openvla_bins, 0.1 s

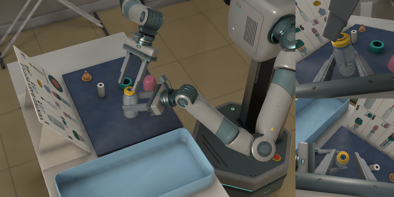R -73 -55 1711, -34 90 29, -80 -43 42, 58. L -72 15 1786, -82 9 56, 36 -68 64, 56. Base. Camera 1391, -1 -68 -73

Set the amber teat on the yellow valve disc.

116 121 137 128 130 130 115 128 128 128 128 128 128 95 128 128 128
